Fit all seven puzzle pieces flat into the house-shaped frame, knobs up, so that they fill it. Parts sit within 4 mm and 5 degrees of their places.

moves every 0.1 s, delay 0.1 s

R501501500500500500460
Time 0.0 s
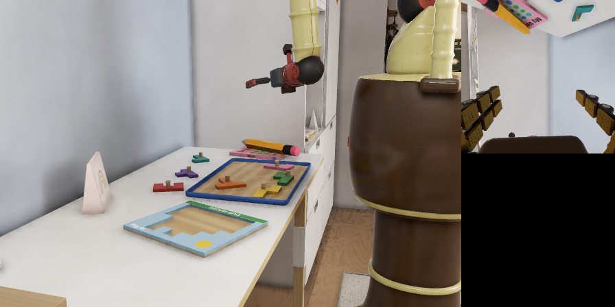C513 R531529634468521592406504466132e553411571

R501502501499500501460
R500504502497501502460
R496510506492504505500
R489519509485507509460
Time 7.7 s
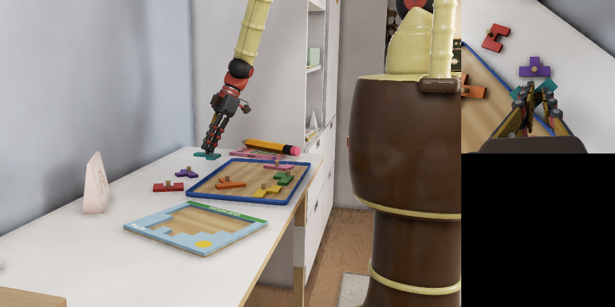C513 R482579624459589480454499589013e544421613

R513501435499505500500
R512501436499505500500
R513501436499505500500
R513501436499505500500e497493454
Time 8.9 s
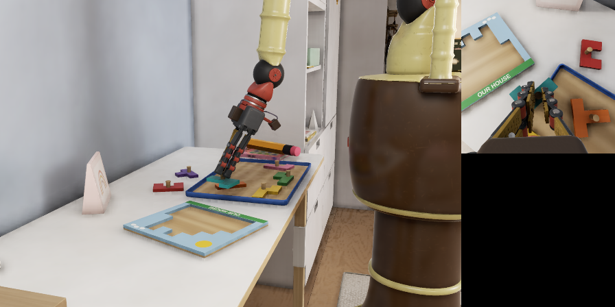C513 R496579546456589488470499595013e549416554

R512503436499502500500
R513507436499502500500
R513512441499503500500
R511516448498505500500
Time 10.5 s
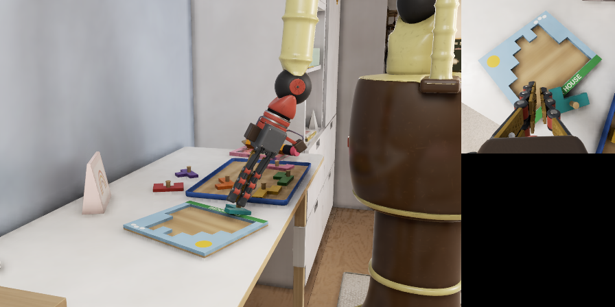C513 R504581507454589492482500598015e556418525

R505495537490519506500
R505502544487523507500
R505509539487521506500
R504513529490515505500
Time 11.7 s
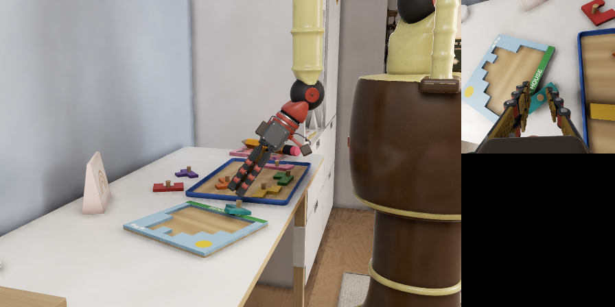C513 R506583528442581493519522596031e555424536

hold
R501500501
R500499502
hold
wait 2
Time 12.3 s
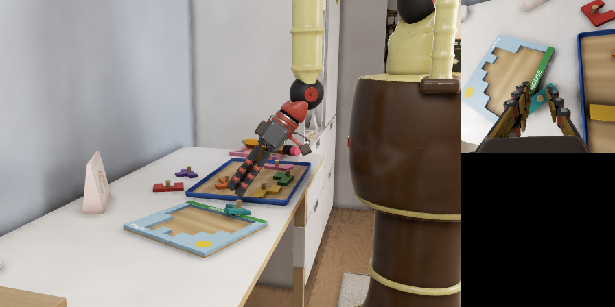C513 R506583528442581493519522596031e555424537

R501504500
R501508500500499499500
R501513500
R501514500500499499500
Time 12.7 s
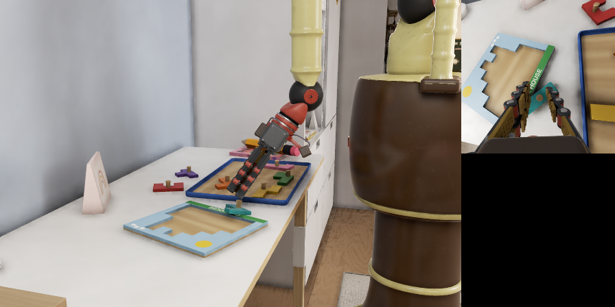C513 R506585528442581493518522596031e554425536

R502514500
R500510499
R501506500
hold
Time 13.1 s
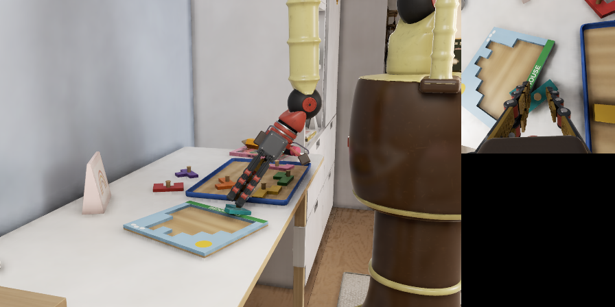C513 R505590528443582492518522596031e551430536

hold
hold
R501501500500500500477
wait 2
R501500501
hold
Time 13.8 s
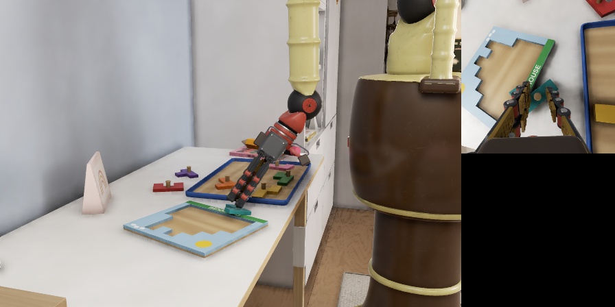C513 R505590528443582492518522596028e551430536

hold
hold
hold
hold
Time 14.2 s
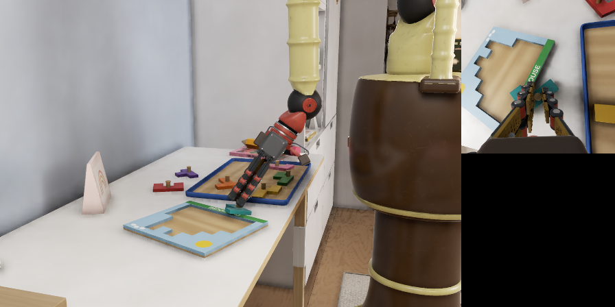C513 R505590528443582492518522596013e551430536

hold
hold
hold
R501498500
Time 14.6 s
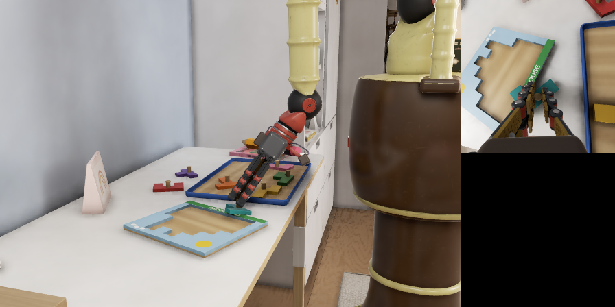C513 R505590528443582492518522596013e551430536

R501495500
R501488500
R501479500
R501474499501499500500
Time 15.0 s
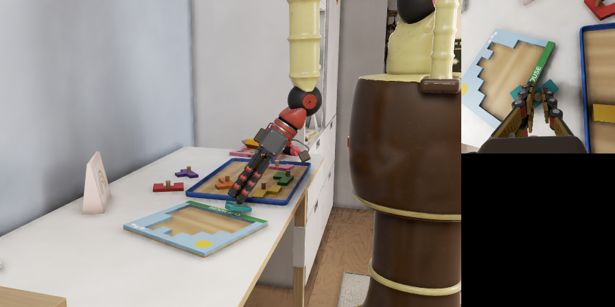C513 R506585528443582492518522596013e554426536

R500477495502497500500
R499488486505490499500
R497500473509482497500
R496511464512476495500
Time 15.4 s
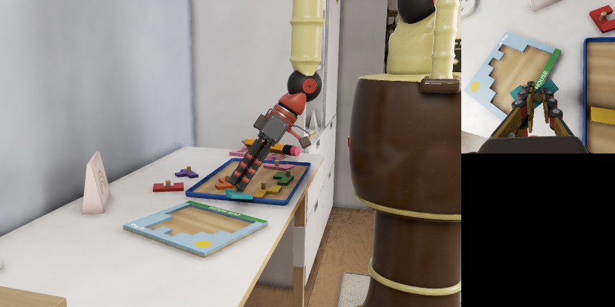C513 R505580522446583491505515599013e556419534

R496519461513474494500
R498519467510477495500
R499513479506485496500
R501506491502493498500
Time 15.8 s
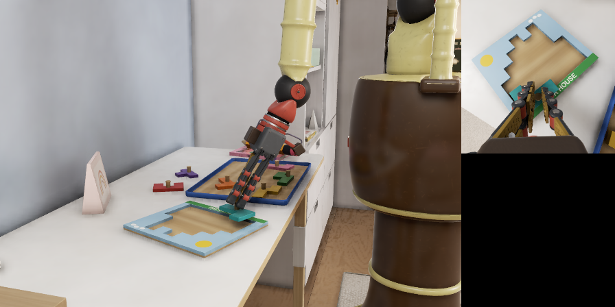C513 R503587509455589489476500597013e553423527

hold
R501500500500499500500
hold
hold
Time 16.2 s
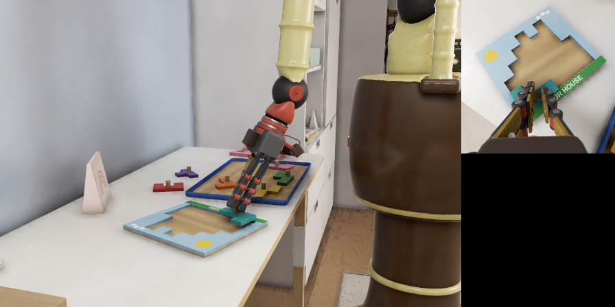C513 R503587508456589488473500596013e553424526

hold
R500502500
R500503500
R500503500
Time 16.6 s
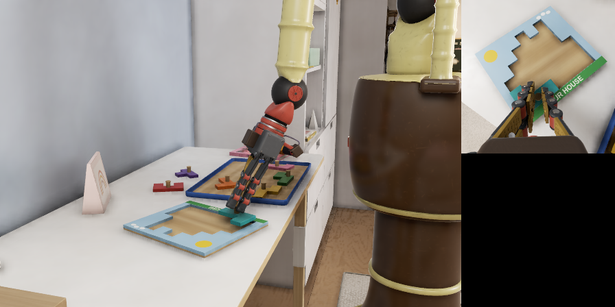C513 R503587508456589488473500596013e553424526

R500503500
R501504500
R501504501
R501504501
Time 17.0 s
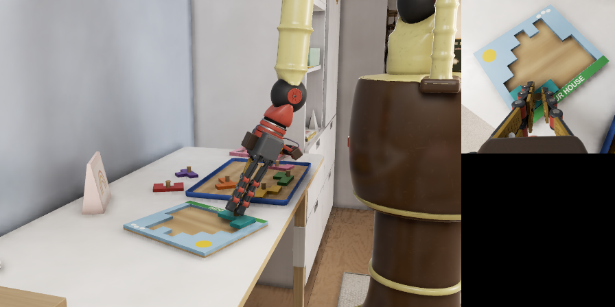C513 R503589508456589488473500596013e552426526

R501504500
R502504500
R502503500
R502502501
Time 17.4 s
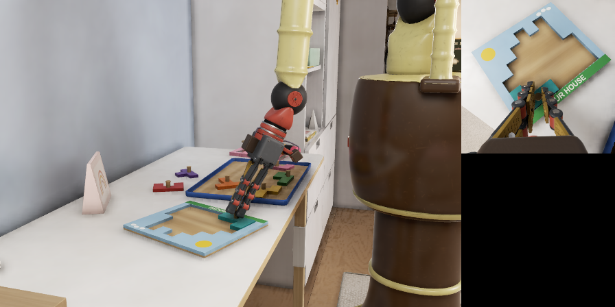C513 R503590508456589488474500596013e551427526

hold
hold
R501501501500500500517
hold
hold
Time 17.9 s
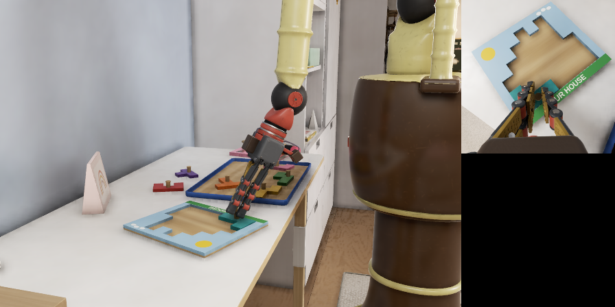C513 R503590508456589488474500596013e551427526

hold
hold
hold
hold
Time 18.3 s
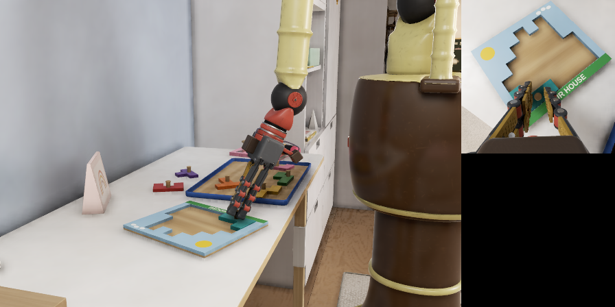C513 R503590508456589488474500596030e551427526

hold
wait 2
R501498500
R501494500
R501485501
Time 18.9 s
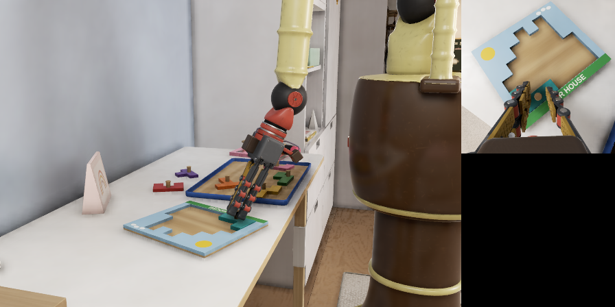C513 R503589508456589488474500596030e552426526

R502477503500502500500
R505474510500506500500
R509477519500511500500
R516486535499518500500
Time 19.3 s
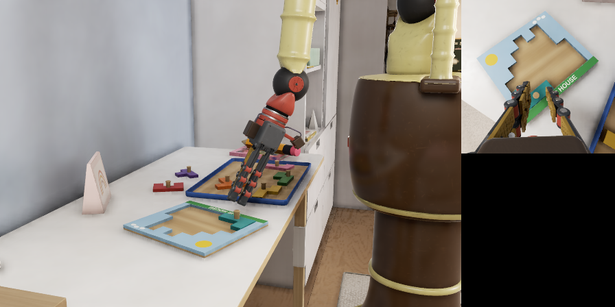C513 R505580512456589491481500598030e556417528

R521494548499526500500
R526500558499531499500
R526500560499533499500
R528502562499534499500
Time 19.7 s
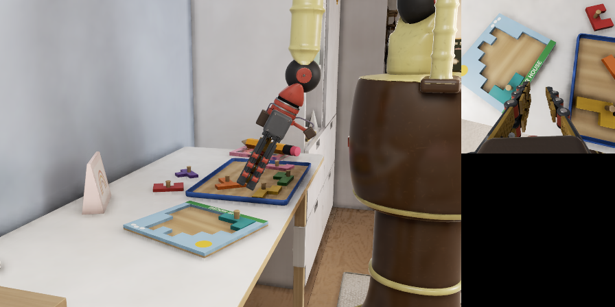C513 R514578533456590506520503598030e558413534

R528502561499534499500
R529502562500534499500
R528501562500534498500
R529501562500534498500
